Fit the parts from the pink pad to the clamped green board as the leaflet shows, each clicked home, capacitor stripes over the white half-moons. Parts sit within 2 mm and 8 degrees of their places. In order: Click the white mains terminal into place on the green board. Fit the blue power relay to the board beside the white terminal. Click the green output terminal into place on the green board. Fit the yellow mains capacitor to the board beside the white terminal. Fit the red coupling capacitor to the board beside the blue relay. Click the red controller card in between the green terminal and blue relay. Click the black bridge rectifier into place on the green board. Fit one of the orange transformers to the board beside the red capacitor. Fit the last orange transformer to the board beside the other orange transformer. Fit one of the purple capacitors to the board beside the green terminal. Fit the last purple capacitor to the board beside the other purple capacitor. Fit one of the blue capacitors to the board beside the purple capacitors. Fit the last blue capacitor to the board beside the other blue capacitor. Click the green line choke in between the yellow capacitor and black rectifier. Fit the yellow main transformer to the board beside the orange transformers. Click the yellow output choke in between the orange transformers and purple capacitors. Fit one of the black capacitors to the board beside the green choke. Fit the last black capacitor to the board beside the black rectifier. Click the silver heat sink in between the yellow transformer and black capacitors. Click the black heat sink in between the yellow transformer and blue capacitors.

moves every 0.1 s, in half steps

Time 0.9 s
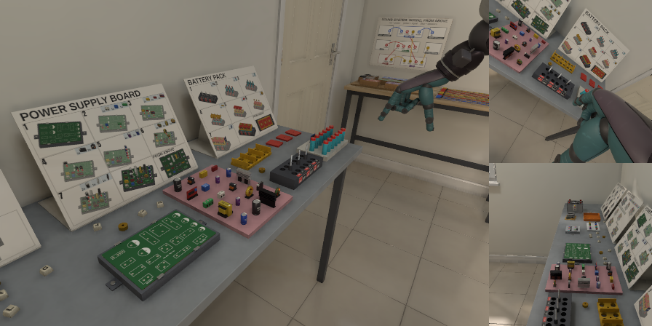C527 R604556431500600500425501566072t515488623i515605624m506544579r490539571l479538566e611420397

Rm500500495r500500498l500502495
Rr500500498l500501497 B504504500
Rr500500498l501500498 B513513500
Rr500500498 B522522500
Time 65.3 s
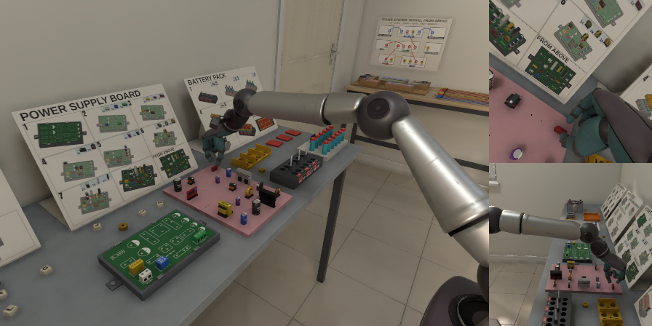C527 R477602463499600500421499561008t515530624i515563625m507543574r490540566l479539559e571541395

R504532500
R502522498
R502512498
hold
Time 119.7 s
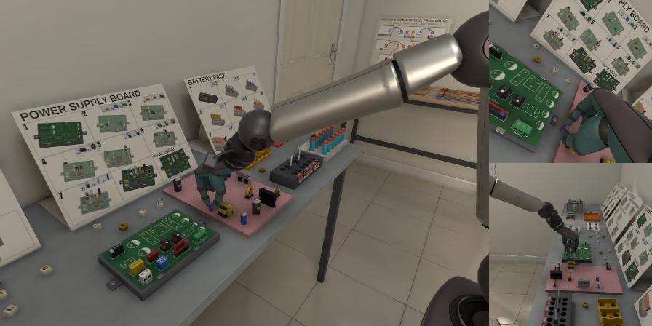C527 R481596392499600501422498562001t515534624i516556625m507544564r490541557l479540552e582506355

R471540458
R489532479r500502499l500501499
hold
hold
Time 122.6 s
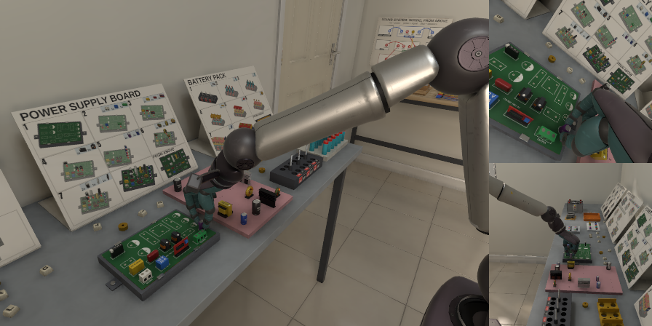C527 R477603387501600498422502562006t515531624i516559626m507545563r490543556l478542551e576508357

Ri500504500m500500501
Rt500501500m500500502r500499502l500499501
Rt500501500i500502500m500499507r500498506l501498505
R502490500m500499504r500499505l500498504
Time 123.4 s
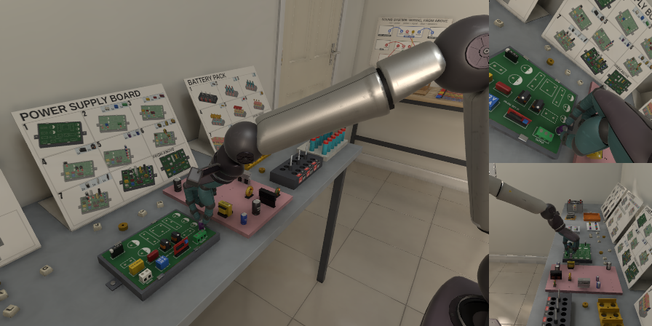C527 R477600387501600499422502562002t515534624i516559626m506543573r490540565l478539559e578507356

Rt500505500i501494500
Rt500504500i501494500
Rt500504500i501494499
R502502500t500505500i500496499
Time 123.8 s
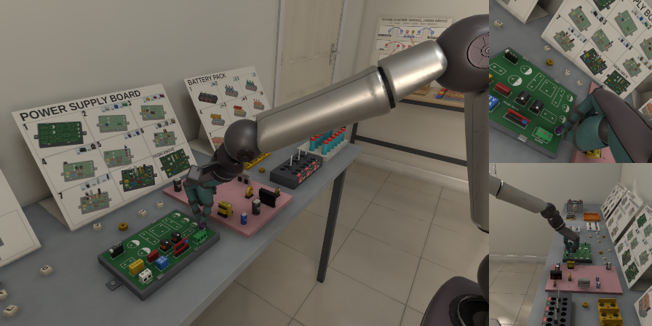C527 R477599387501600498422502562000t515539625i517552626m506544574r490540566l478539560e578507356

R502508500t500501499i500497499
R504512500t500506498i501492498m500500499r500500499l500500499
R504512500t500505498i501494498m500500497r500500497l501500497
R504512500
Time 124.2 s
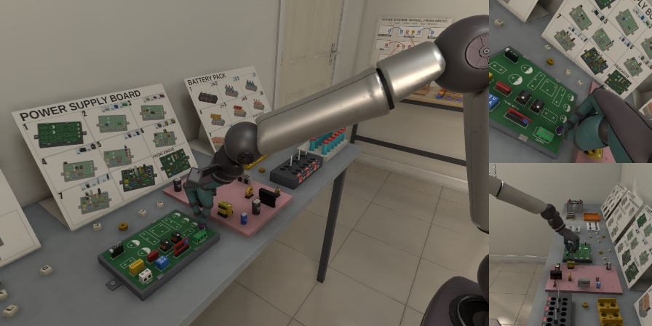C527 R477600387501600499422502562000t515539624i517550625m506544573r490540564l479539558e577508356

R506514500t501507498i501495498m500500497r500501498
R506514500500500498500t501509498i501495498l500501499
Rt502516495i503487495m500500497r500501498l500501498
Ri502487495m500500497r499500497l500500498
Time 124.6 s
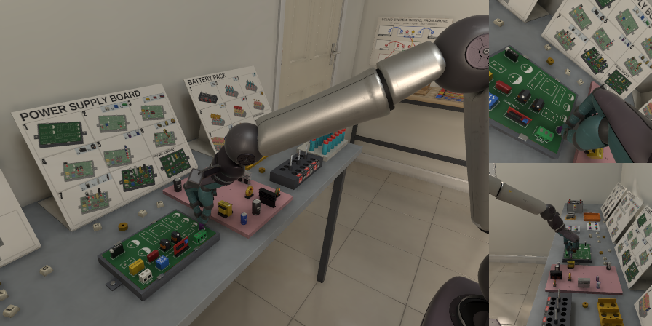C527 R477601387501600499422501562000t516539625i520548625m506544569r490541562l479540556e577508356

Rm500500497l500500498
Rt500503499i492504501m500500497r500500497l500501498
Rt503499501i494507502m500500501r500501501l500501500
R502510502m500500504r500500503l501499503
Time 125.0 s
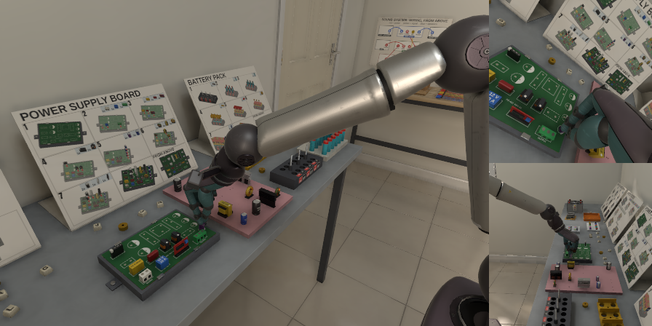C527 R477601386501600498422502562000t508544623i519545624m506544566r490541559l478541554e577508356

Rt507499502i497505502m500500505r500500505
R505512510t508498502i498506502m500500504r500499504l500499503
Rm500500503l500500502
Rt510511497i501494498m500500501l500500501
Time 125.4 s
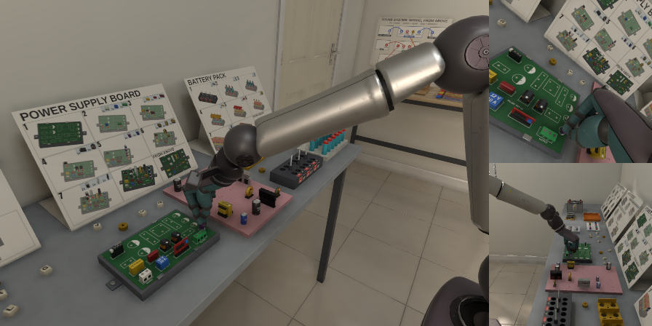C527 R477601386501600498421502562000t506543623i518545623m506544572r490540564l479539558e577508356

Rt509499501i499506502
hold
Rm500500501r500500501l500500501
Rt509501501i499505502
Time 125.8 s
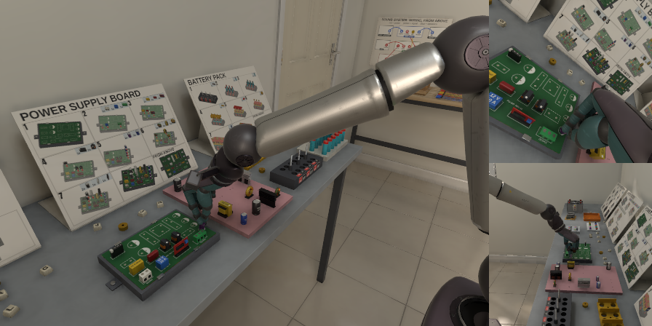C527 R477601386501600498422502562000t506543623i518544623m506544573r490540565l478539559e577508356

Rt509503500i499503501
R509514511t509500501i499506502
R509516513
R511516515
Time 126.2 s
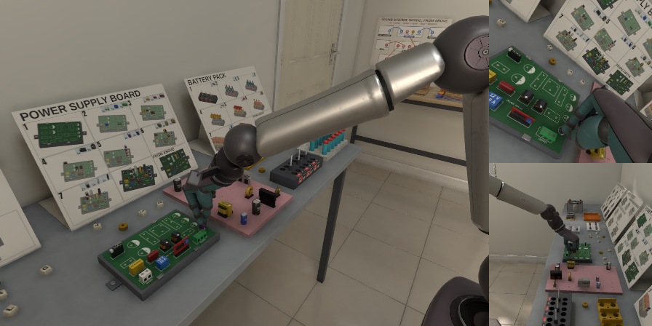C527 R477601386501600498421502562000t506543623i518544623m506544573r490540566l478539559e577508356

hold
hold
hold
R511518515
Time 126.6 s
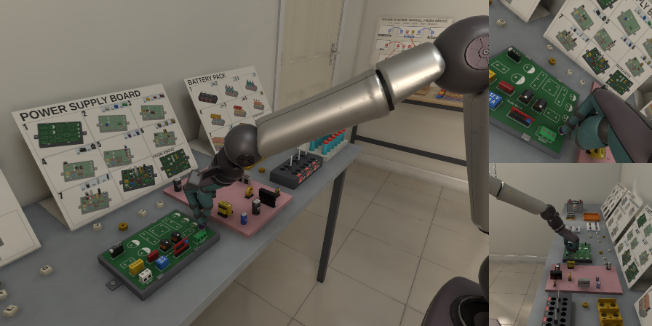C527 R477601386501600498421502562000t506543623i519543623m506544573r490540566l478539559e577508356

R511520517
hold
R511522517
hold
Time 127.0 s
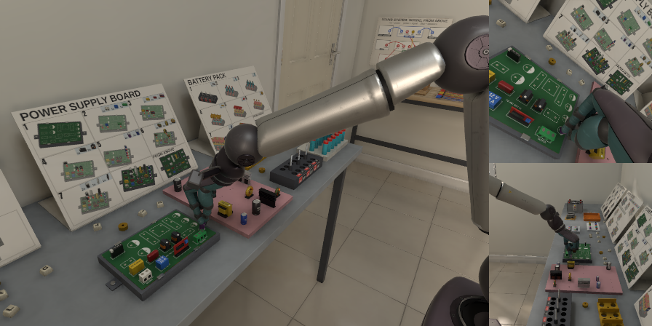C527 R477601386500600498421501562000t506542623i519543623m506544573r490540566l478539559e577508356

hold
R513522519
R513524519
hold
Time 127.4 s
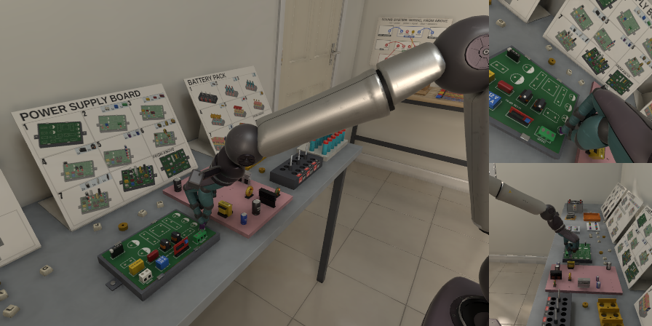C527 R477601387500600498421501562000t506542623i519542623m506544573r490540566l478539559e577508356

hold
R509518513
R506510508
R504502504
R502496502
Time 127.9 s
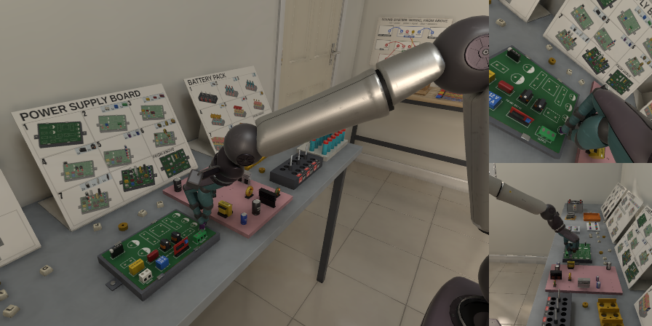C527 R477601386501600498422502562000t506543623i519544623m506544573r490540566l478539559e577508356

R502492502
R502486504
R504480506i498507502m500500501
R504478508t507500501i499506502
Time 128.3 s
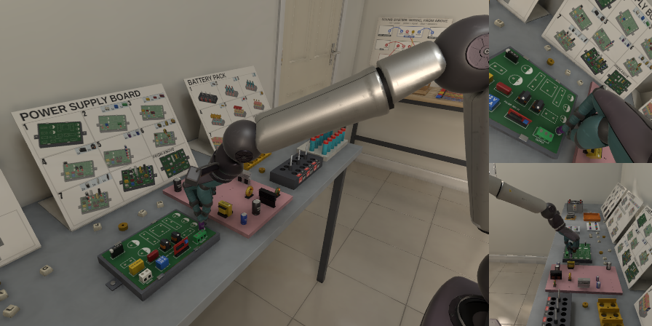C527 R477599387502600498422502563000t508543623i518546624m506544574r490540566l478539559e577508356

R502482502t507496501i498509502
Rt507490501i497517503
Rt507486501i497518502
Ri498515501
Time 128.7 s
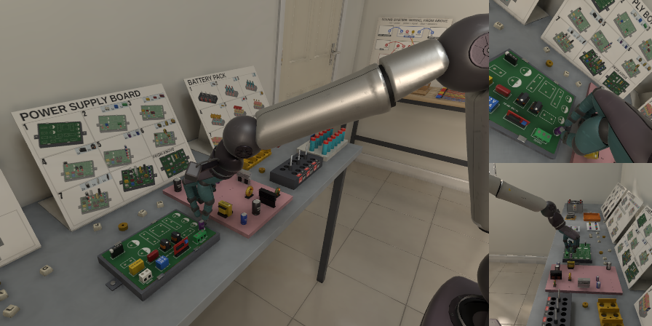C527 R477598387502600499422502562005t515532624i515560627m506544574r490540566l478539559e578507355

Ri499510499
Ri500504499
hold
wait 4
R502504502t500506500i500495500
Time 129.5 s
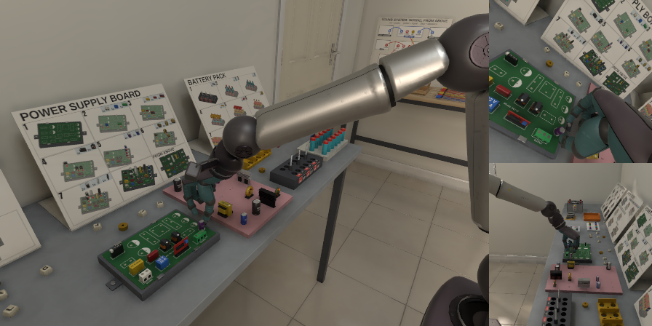C527 R477597387502600499422502562011t515529624i515565625m506544574r490540566l478539559e578507355

R502510504
R502512504t500505500i500495500
R502510502t500505500i501495500
Rt500504500i501495500
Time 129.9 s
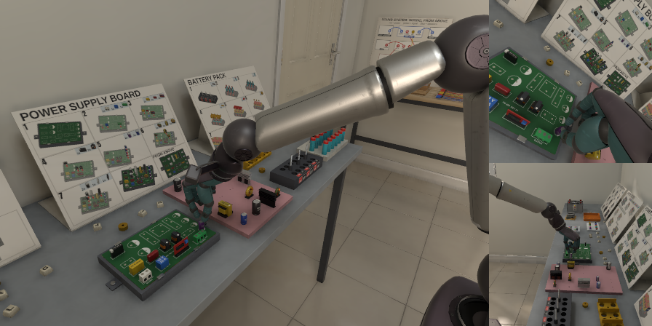C527 R477599387502600499422502562000t515536625i516558626m506544574r490540566l478539559e577508356

Rt500505500i501494500
Rt500505500i500495500
Rt499505500i500495500
Rt500503499i500496499
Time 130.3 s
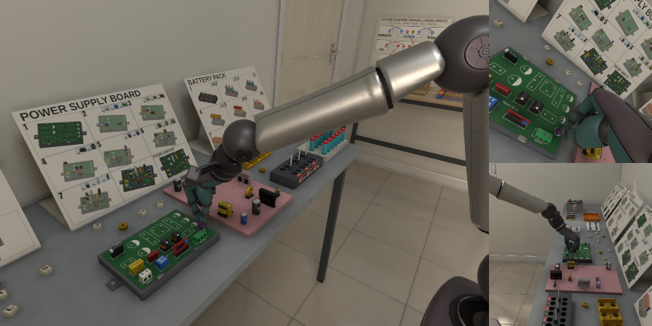C527 R477600387502600499422502562000t515541625i516553626m506544574r490540566l478539559e577508356

Rt501508497i502490497m500500498r500500499l501500499
Rt501507498i501493498m500500497r500500497l501500497
Rt500506499i500497499m500500497
Ri500497499m500500497r500501498l500501498
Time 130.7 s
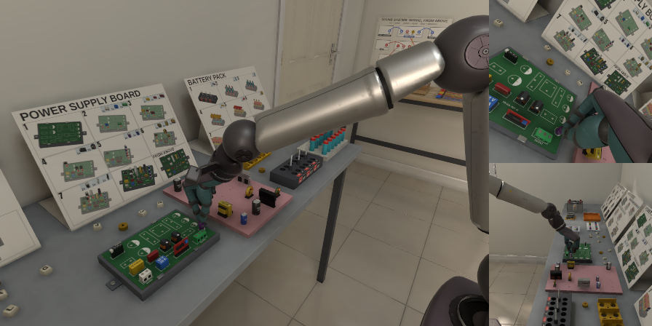C527 R477600387502600499422502562000t515540625i517551625m506544571r490540563l479539556e577508356

Rt500505498i500498499m500500499
R502500500t501504498i501498499l500500501
R502506500m500500501r500500501
R502510502t500503499i500501500m500500502r500500502l500499502
R502512500t500504499i500501500m500500503
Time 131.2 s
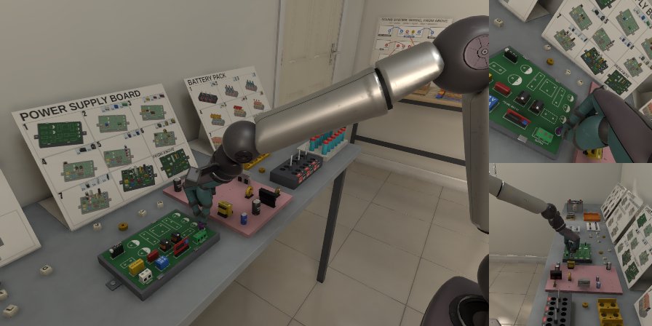C527 R477600387502600499422502562000t515539625i517550625m506544571r490541563l479539557e577508356

R504512500t500505499r500500502
R504514500t500507499i500499500
R504516500
Rt501507498i500498499
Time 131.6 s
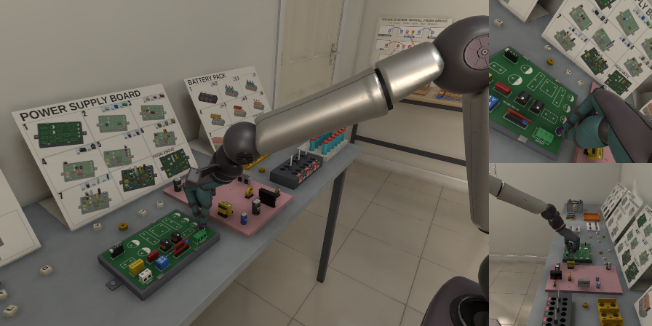C527 R477600387501600499422502562000t514540625i517551626m506544573r490541565l478539558e577508356

Rt502514495i502488495m500500497r500500497l501501498
R504514502t502516495i502487495
Rt502516495i502486495m500500497r500500497l501501497
Rm500500497r500500497
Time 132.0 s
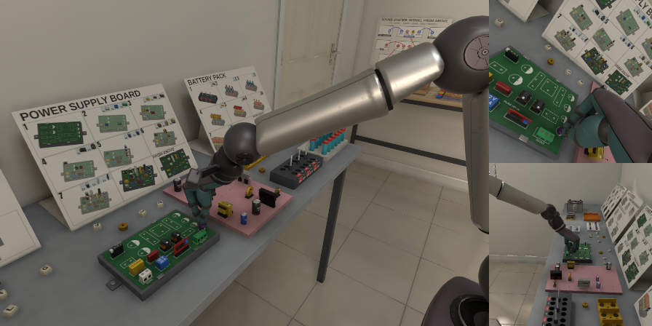C527 R477601387501600499422502562000t514541625i517551625m506544570r490541562l479540556e576508356

Rt502512496i502490496m500500497l500500498
R504510502t502506498i501497499m500500497r500501498l500501498
R504500502t501503499i500501500m500500501r500500501l500500501
R504490506t501502499
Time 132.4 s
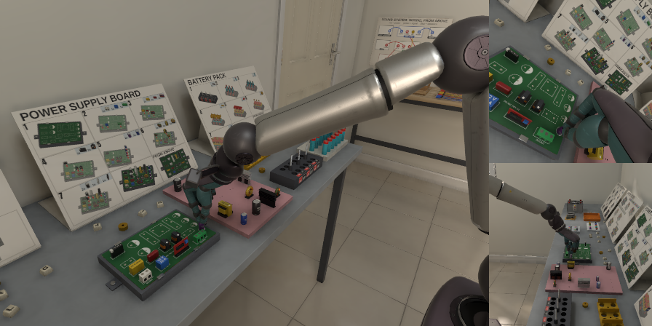C527 R477601387501600499422502562000t514540625i517550625m506544567r490541560l479541554e577508356

R505476512500498500500t501497500i499506501m500500504l500499503
R506470532502490500500t501491500i498515502m500500505r500500502l500499504
R508470564502478502500t501490499i498516501l500499504
R512478597500468502500i498515500m500500503r500500502l500500502e533526584
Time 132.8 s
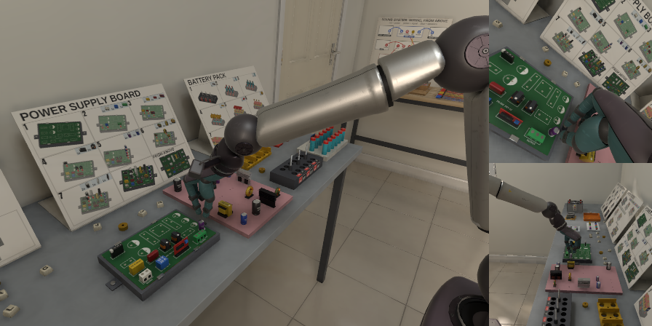C527 R477597391502600499419502559005t515532625i516560628m506544573r491541563l479539559e579508358

R514486621500462502500i499507499r499500502l500500501e539542610
R514490631500458502500i500501499
R515492635500456504500i500499499r500500502
R517496635500456504500
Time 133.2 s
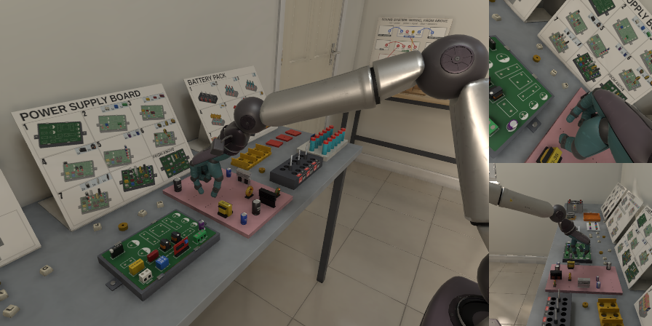C527 R479596410502600499408502540011t515528624i515565626m506544575r490541565l478539560e584516376

R517498637500456504500
R517502635502456502500
R516506631502456502500
R513514617502462502500
